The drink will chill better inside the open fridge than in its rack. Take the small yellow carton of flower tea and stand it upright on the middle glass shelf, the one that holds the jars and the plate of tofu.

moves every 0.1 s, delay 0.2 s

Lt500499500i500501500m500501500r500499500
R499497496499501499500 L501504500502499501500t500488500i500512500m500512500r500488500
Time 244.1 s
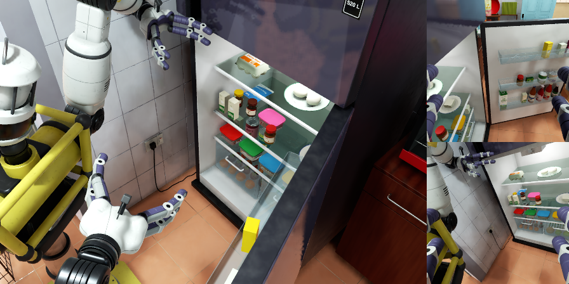C546 R450708411516529595591534475202t529383735i529616735m471616735r471384735e405788285 L474711589571526434432502427202t529617735i529383734m471383734r471617734e411629543

R497492491497503498500 L502512500505498503500i500512500m500512500r500488500
R495486485495504498500 L503519499508498505500t500489500i500511500m500511500r500489500
R493483481494505497500 L502524500511497506500t500494500i500511500m500511500r500489500
R493483480493505497500 L498530500512496509500t500495500i500511500m500511500r500489500
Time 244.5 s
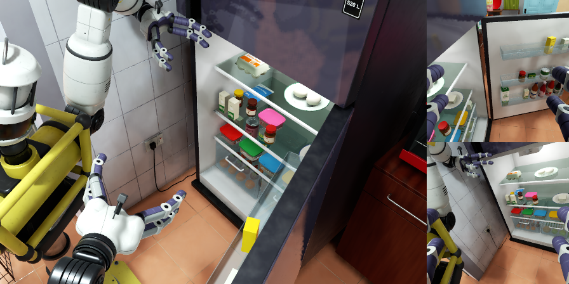C546 R449706409519531593590532472202t529383735i529616735m471616735r471384735e404785284 L474714589571531437433503426185t529606735i529395735m471395735r471605735e412629541

R493485480493505497500 L491532498512495511500t500495500i500511500m500511500r500489500
R494486483494504497500 L484531497511493514500t500493500i500511500m500511500r500489500
R495489486495504498500 L477526498510491516500t500492500i500511500m500511500r500489500
R497493491497502499500 L472518497506489516500t500492500i500511500m500511500r500489500
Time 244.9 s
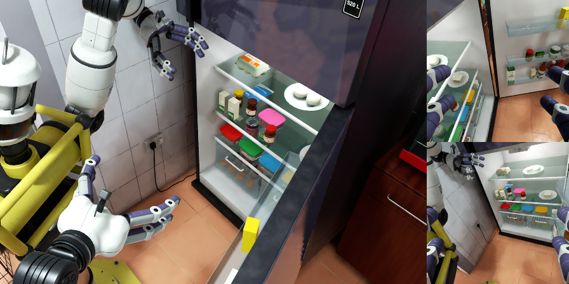C546 R447700401526538589589526463202t529383735i529616735m471616735r471384735e402773277 L473726589571546446436508423168t529599735i529406735m471406735r471594735e420631531

R499497496499501499500 L470511497503488516500t500492500i500511500m500511500r500489500e514510460
L469505498501487515500t500492500i500512500m500512500r500489500
R500500500 L468499497499486514500t500491500i500512500m500512500r500488500
L468495497498485513500t500491500i500512500m500512500r500488500
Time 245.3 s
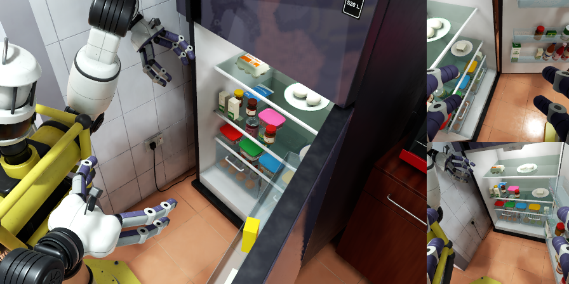C546 R446697397530542586589522459202t529383735i529616735m471616735r471384735e400767274 L462735589567564462449503414145t529590735i529419735m471419735r471581735e427635515

L469493498497485511500t500490500i500512500m500512500r500488500
L471491497496484510500t500490500i500512500m500512500r500488500
L471489497495483508500t500490500i500512500m500512500r500488500
L474487497495483507500t500491500i500512500m500512500r500488500
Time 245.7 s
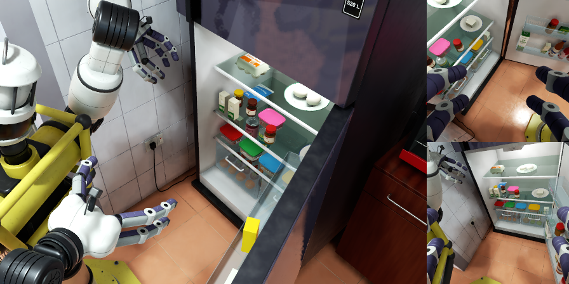C546 R446697397530541586589522459202t529383735i529616735m471616735r471384735e400767274 L446734589563575477473493404116t529576735i529435735m471435735r471565735e430639502

L476487497495484506500t500489500i500512500m500512500r500488500
L479486496495483505500t500488500i500505500m500505500r500495500
L482485495495482504500t500488500i500505500m500505500r500495500
L484485495495482503500t500488500i500504500m500504500r500496500
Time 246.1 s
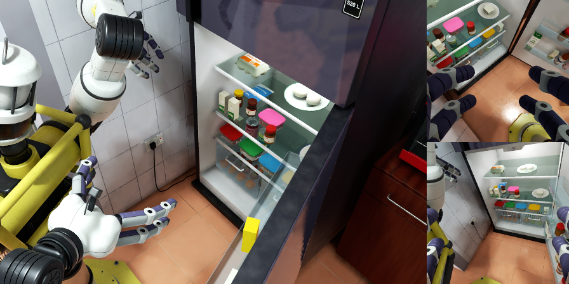C546 R446697397530541586589522459202t529383735i529616735m471616735r471384735e400767274 L435729588561578489500486401089t529564735i529449735m471449735r471552735e434643493

L487484495496482502500t500499500i500502500m500502500r500498500
L490484495496483501500t500492498i500515497m500515497r500485497e521518489
L492483494497482501500t500495500i500501500m500501500r500499500e525522492
L495484495497481500500t500490499i500511498m500511498r500489498
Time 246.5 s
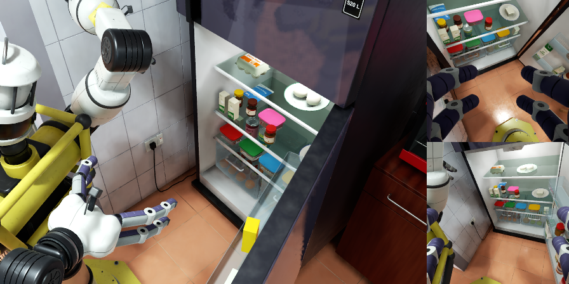C546 R446697397530541586589522459202t529383735i529616735m471616735r471384735e400767274 L429722587560580502527482406075t529553735i529452735m471452735r471548735e439650486

L497483495498481499500t500498500i500494501m500494501r500506501
L499482495499482498500
L502482496499482497500i500493501m500493501
L505483496500482496500t500501501
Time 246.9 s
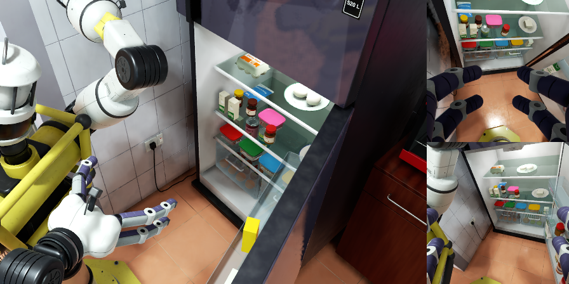C546 R446697397530541586589522459202t529383735i529616735m471616735r471384735e400767274 L426715585559579517553479418061t529545734i529459734m471459734r471542734e449660480

L506482496501482496500
L509481495503483495500
L511481495504483494500
L514481493505484493500
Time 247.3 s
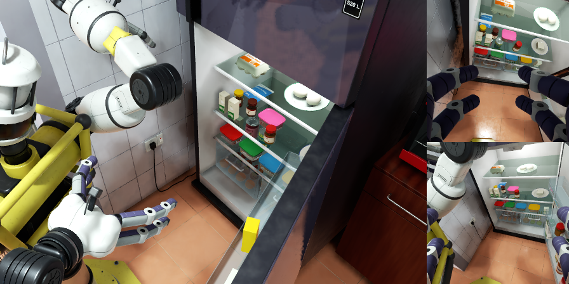C546 R446697397530541586588522459202t529383735i529616735m471616735r471384735e400767274 L428707584556575534572477434068t529547735i529454734m471454734r471546734e459672474

L516480491506485492500
L519479488508486491500
L523478485509487490500
L526479481510489489500e521559492
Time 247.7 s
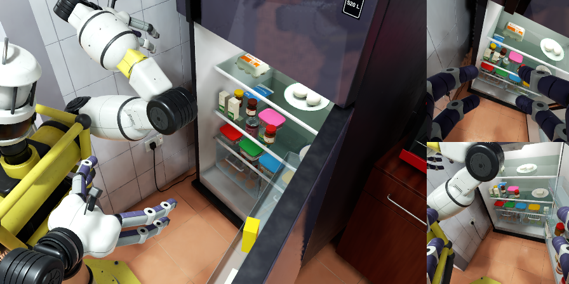C546 R446697397530541586589522459202t529383735i529616735m471616735r471384735e400767274 L433698582553566554583473452068t529547735i529454734m471454734r471546734e470691469

L529478477511491488500
L532480471511493487500
L535481465511496487500
L535484461512499487500e506567492
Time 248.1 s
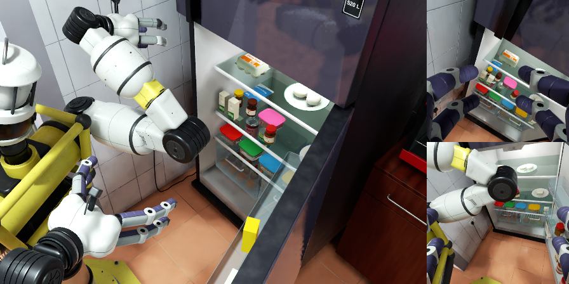C546 R446697397530542586588522459202t529383735i529616735m471616735r471384735e400767274 L444688574551548572586466462068t529547735i529454734m471454734r471546734e479718465

Re499501499 L536487458511501487500e504566496
L534492457510503488500e500560498
L533495455509505489500
L532498453508507489500
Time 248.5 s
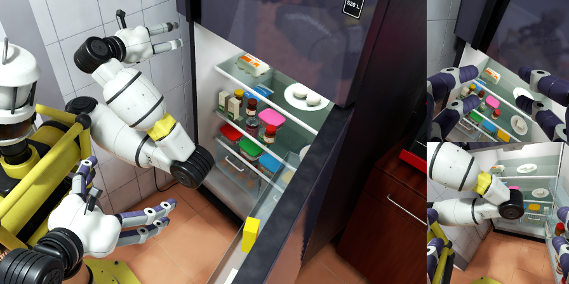C546 R446697397530541586589522459202t529383735i529616735m471616735r471384735e400767274 L459681557555526580580457459068t529547735i529454734m471454734r471546734e483747462

L531501453507508490500
L529504452506509492500e481549487
L527508452505510493500e480545489
L524511452504510494500
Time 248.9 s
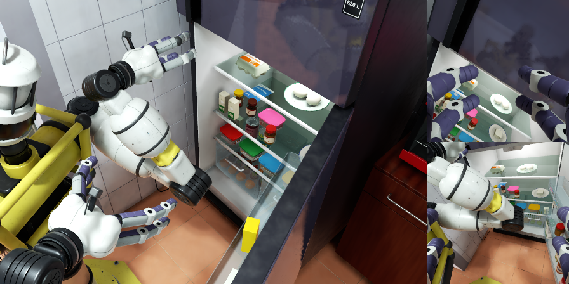C546 R446697397530541586589522459202t529383735i529616735m471616735r471384735e400767274 L471679540561509578571451450068t529547735i529454734m471454734r471546734e481771462

L524514452503511495500
L523516451503512495500
L521518450503512496500e483539501
L519520453503512497500e483536503
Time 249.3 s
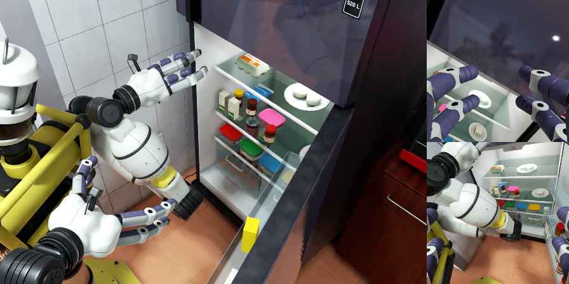C546 R446697397530541586589522459202t529383735i529616735m471616735r471384735e400767274 L481683520571498571560449439068t529547735i529454734m471454734r471546734e473791459

L519522453503513498500e481536503
L516523452503514499500e480536503
L515525452504515499500e480536507
L516526453505515499500e480537510
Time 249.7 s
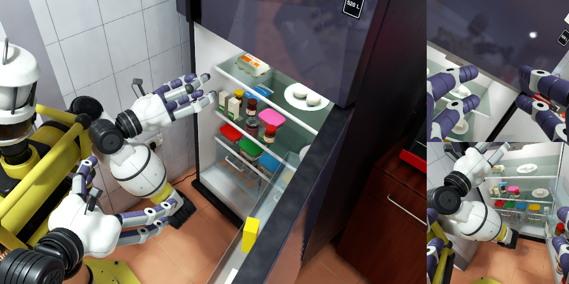C546 R446697397530541586589522459202t529383735i529616735m471616735r471384735e400767274 L491692496582490557544449426068t529547735i529454734m471454734r471546734e466808461

L516526454505515500500e481536513
L516526453506516500500e482534516
L516525454507517501500e484531518
L516525455508517502500e486529518
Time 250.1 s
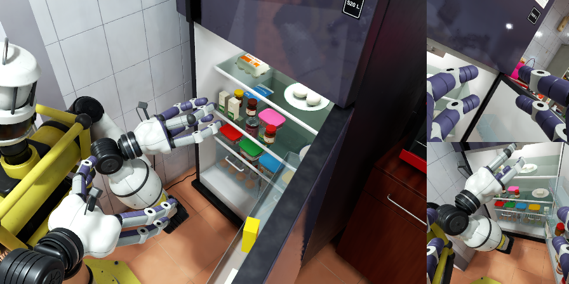C546 R446697397530541586589522459202t529383735i529616735m471616735r471384735e400767274 L497701478590485541530453417068t529547735i529453734m471453734r471546734e458823466

L517524454509517502500e488525519
L516523454510517503500e490521518
L517522453511518504500e492516515
L516520454511517505500e496510511
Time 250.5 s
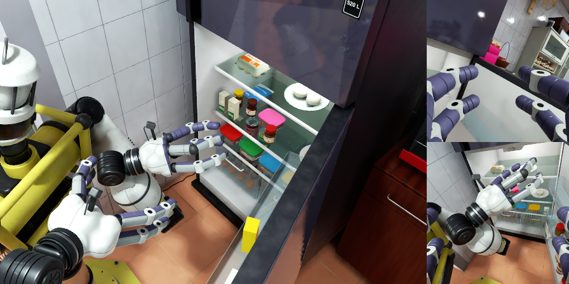C546 R446697397530541586589522459202t529383735i529616735m471616735r471384735e400767274 L504713455597483516509465407068t529547735i529453734m471453734r471547734e452835474

L515519454512516506500e499505506
L515517453513516506500e501500501
L514515455512515507500e503496496
L512513459512513507500e505491492
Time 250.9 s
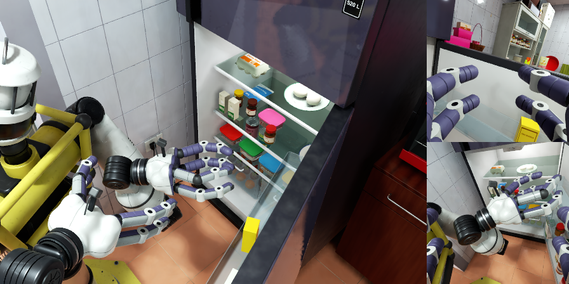C546 R446697397530541586589522459202t529383735i529616735m471616735r471384735e400767273 L511721434599489492490481402068t529547735i529453734m471453734r471547734e450840478

L510511463511511507500e505489490
L508509469509509506500e505489490
L506507475508508505500
L504504484505506504500
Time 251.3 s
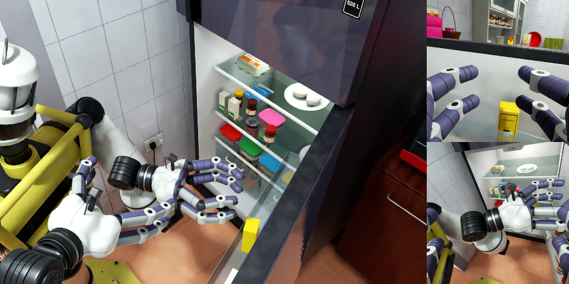C546 R446697397530541586589522459202t529383735i529616735m471616735r471384735e400767274 L515727418597500477477494403068t529547735i529453734m471453734r471547734e451837476

L502501493
hold
hold
L501501500
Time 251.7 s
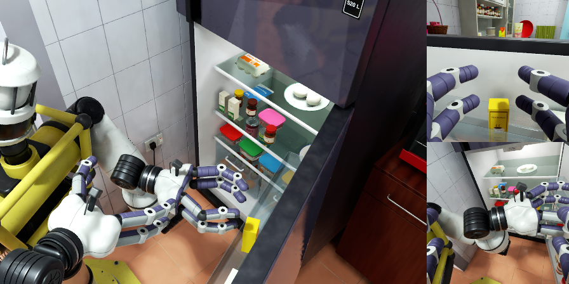C546 R446697397530541586589522459202t529383735i529616735m471616735r471384735e400767274 L517729411595507470470500405068t529547735i529453734m471453734r471547734e452834472

L506508498
L511515496
L515522495e495515518
L515524495e495517521
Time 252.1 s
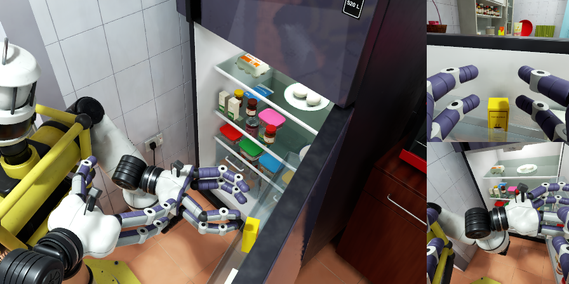C546 R446697397530541586589522459202t529383735i529616735m471616735r471384735e400767274 L518731410595507469469500405068t529547735i529453734m471453734r471547734e452835473

L515524495e494516520
L513521495
L510516496
L508513497
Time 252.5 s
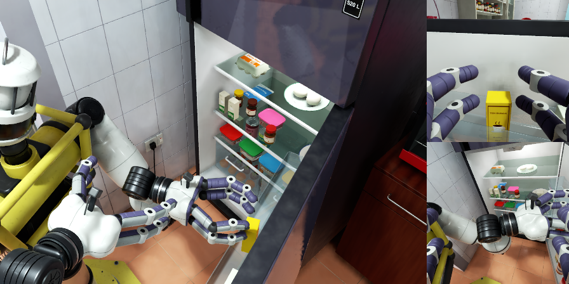C546 R446697397530541586589522459202t529383735i529616735m471616735r471384735e400767274 L525741408595507470470500405068t529547735i529453734m471453734r471547734e449842480

L505508499
hold
hold
hold
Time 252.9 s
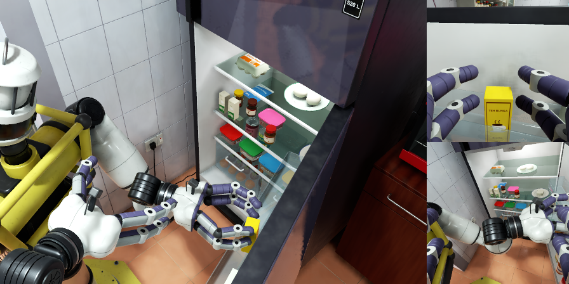C546 R446697397530541586589522459202t529383735i529616735m471616735r471384735e400767274 L528745407595507470470500405068t529547735i529453734m471453734r471547734e447845484

Lm500508501r500492501
Lm500506502r500494502
Lm500506502r500494502
Lm500506502r500494502
Lm500506502r500494502
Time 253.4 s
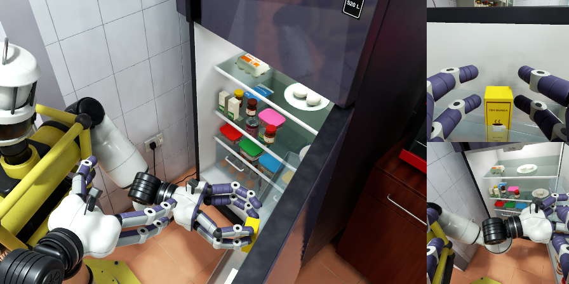C546 R446697397530541586589522459202t529383735i529616735m471616735r471384735e400767274 L527745407595507469469500405068t529547735i529453734m471458735r471542735e447846484

Lm500507501r500493501
Lm500508500r500493501
Lm500510499r500492500
Lm500510499r500491500
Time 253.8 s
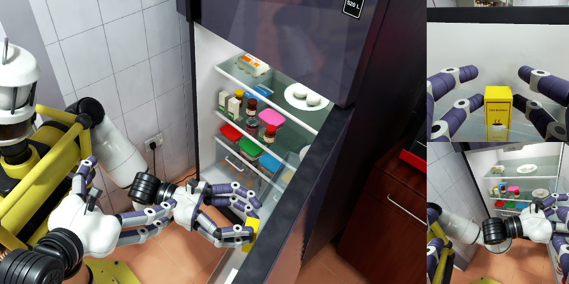C546 R446697397530541586589522459202t529383735i529616735m471616735r471384735e400767274 L527745407595507469469500405068t529547735i529453734m471464738r471537738e447845484

Lm500510499r500490499
hold
hold
L500491500
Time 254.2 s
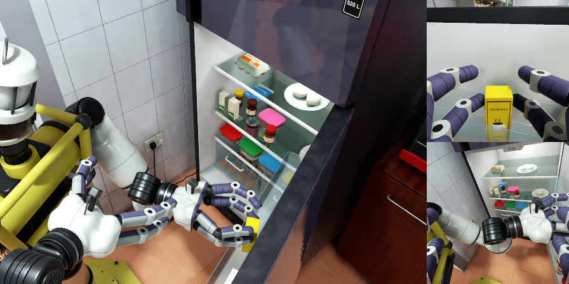C546 R446697397530541586589522459202t529383735i529616735m471616735r471384735e400767274 L527745407595507469469499405068t529547735i529453734m471466739r471536740e447845484

L499482500e511486490
L498472500e515479485
L498466501e516475480
L498460501e517470476
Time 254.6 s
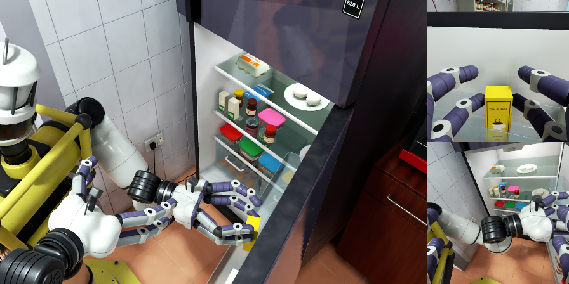C546 R446697397530541586589522459202t529383735i529616735m471616735r471384735e400767274 L527742407595507469469500405068t529547735i529453734m471466739r471536740e449843482

L498456502e518466474
L498459501e517466477
L498464501
L499479500
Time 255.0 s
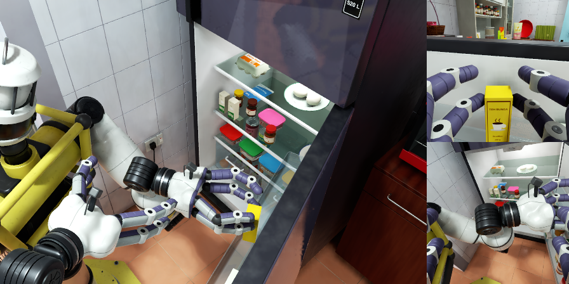C546 R446697397530541586589522459202t529383735i529616735m471616735r471384735e400767274 L527729407595507469469500405068t529547735i529453734m471466739r471536740e456831473

L500492500500500499500
hold
L500500501
hold
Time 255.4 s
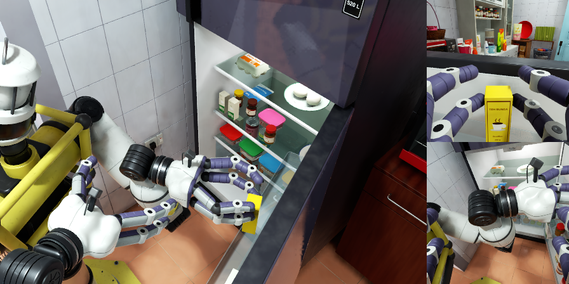C546 R446697397530541586589522459202t529383735i529616735m471616735r471384735e400767274 L526717407595508469469500405068t529547735i529453734m471466739r471536740e460822467

hold
L499499512500496500500
L497497524500493500500
L495496535500490500500e508496506
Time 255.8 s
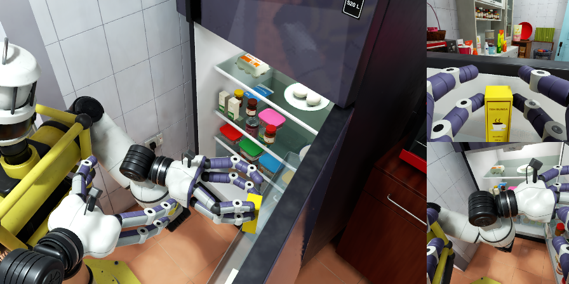C546 R446697397530541586589522459202t529383735i529616735m471616735r471384735e400767274 L526717407595507469469500405068t529547735i529453734m471466739r471536740e460823468

L496498541500488500500e510495508
L499501547500486500500e510496510
L500504550500484501500e507499509
L502506552500483501500e495508501
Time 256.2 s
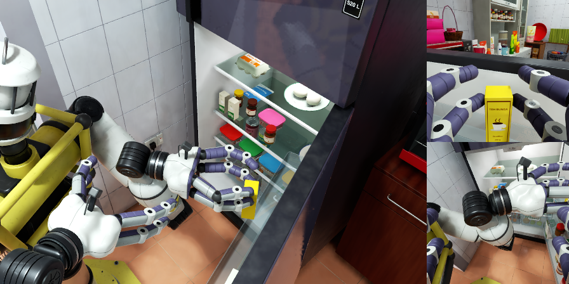C546 R446697397530541586589522459202t529383735i529616735m471616735r471384735e400767273 L525716421598506481481500402068t529547735i529453734m471466739r471536740e462822470

L503509552500483500500e489513499
L506514550500484500500e482518498
L509518551500483500500e485520506
L510520548501484500500e483522507
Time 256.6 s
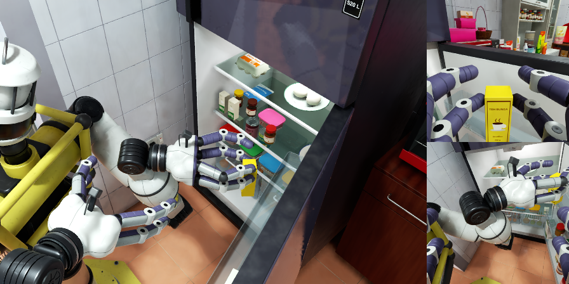C546 R446697397530541586589522459202t529383735i529616735m471616735r471384735e400767274 L525718441600507499499500400068t529547735i529453734m471466739r471536740e461825472

L511523548501484500500e480525508
L513526546500486500500e484525516
L514527545500486500500e492523528
L516530544500487500500e494523534
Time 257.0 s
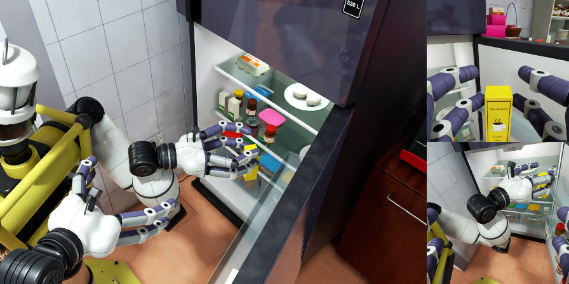C546 R446697397530541586589522459202t529383735i529616735m471616735r471384735e400767274 L530727465597507523523500403068t529547735i529453734m471466739r471536740e453835475

L517532543500488500500e493523535
L517533541500489500500e491523535
L517532539501490500500e490521534
L518535539501491501500e488520534
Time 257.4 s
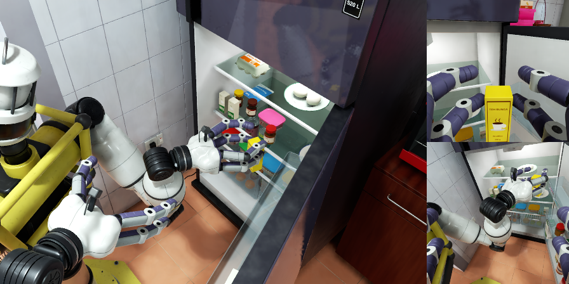C546 R446697397530541586589522459202t529383735i529616735m471616735r471384735e400767273 L536739485592507539539499408068t529547735i529453734m471466739r471536740e450845488

L518536539500491501500e487520533
L518536537500492500500e486518532
L518537537500493500500e484517532
L518537536500494500500e484515531
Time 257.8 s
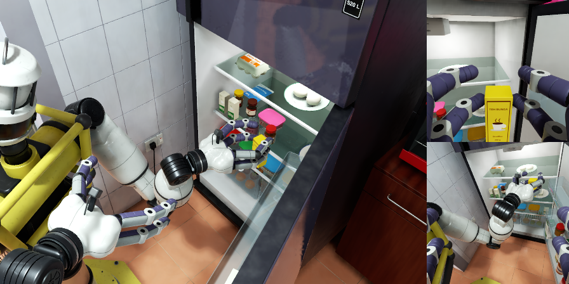C546 R446697397530541586588522459202t529383735i529616735m471616735r471384735e400767273 L543753502586507551551500414068t529547735i529453734m471466739r471536740e445854503

L518537536500494500500e485513531
L518538535500494501500e485512529
L518538535500495501500e484511528
L518539536500495501500e484510527
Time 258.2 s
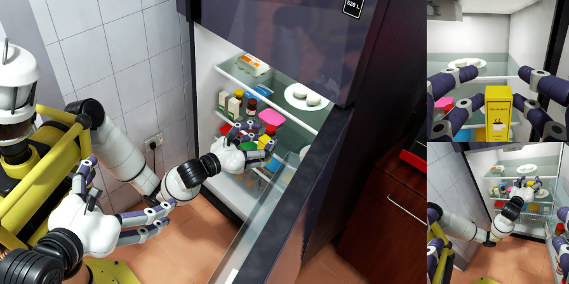C546 R446697397530541586589522459202t529383735i529616735m471616735r471384735e400767273 L551769517580506560560499420068t529547735i529453734m471466739r471536740e438861516

L518538535500496500500e484509526
L517538534500496500500e485508525
L517539536499496501500e486507524
L517540536499497501500e486505524
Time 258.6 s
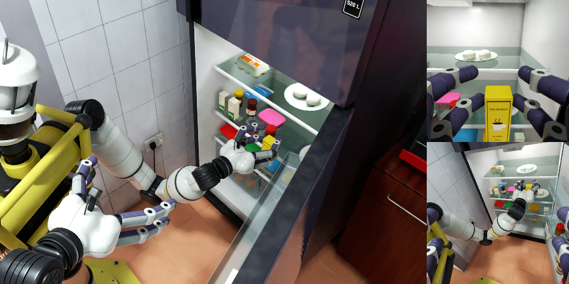C546 R446697397530541586589522459202t529383735i529616735m471616735r471384735e400767273 L558783531576506565565500424068t529547735i529453734m471466739r471536740e432865528

L517540536500497501500e486505523
L516539535500497501500e487504522
L516539535e488503521
L516539536499498501500e489502521
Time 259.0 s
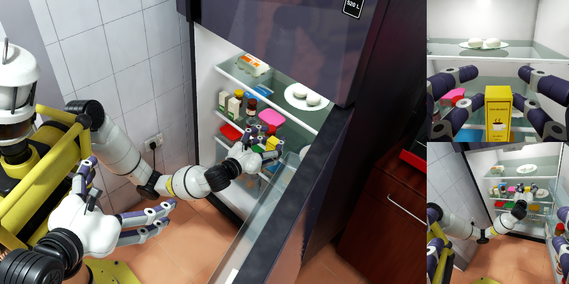C546 R446697397530541586588522459202t529383735i529616735m471616735r471384735e400767273 L565799546571506570570500428068t529547735i529453734m471466739r471536740e426867538

L514538536499498500500e490502520
L513533531e492501518
L511529527500499501500e493500515
L509524523e495499512
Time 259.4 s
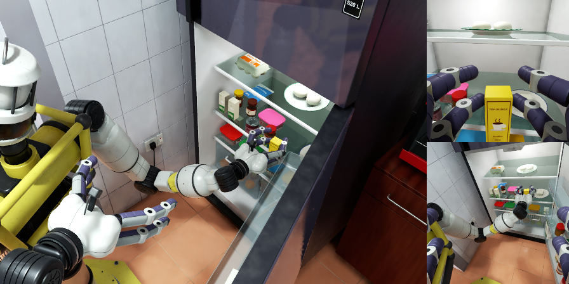C546 R446697397530541586589522459202t529383735i529616735m471616735r471384735e400767273 L572816562568506573573500432068t529547735i529453734m471466739r471536740e422868547

L507519518e496500509
L503511510e498500505
Le500500502
L500499499499500500500
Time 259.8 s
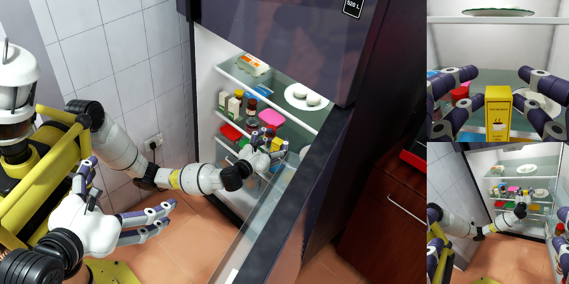C546 R446697397530541586589522459202t529383735i529616735m471616735r471384735e400767273 L576828574567506574574500433068t529547735i529453734m471466739r471536740e419868552

hold
L500500500
L501500501
L506503507
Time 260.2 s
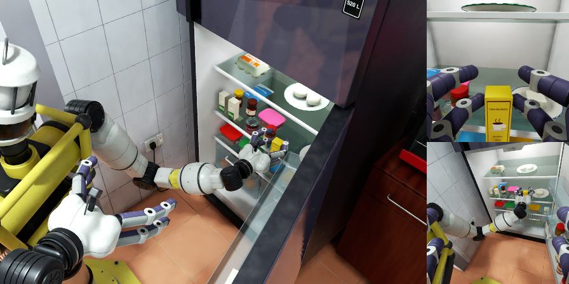C546 R446697397530541586589522459202t529383735i529616735m471616735r471384735e400767274 L577829574567507574574500433068t529547735i529453734m471466739r471536740e419868553

L513506514
L518508521
L520509523e509493513
L522510526e511492515
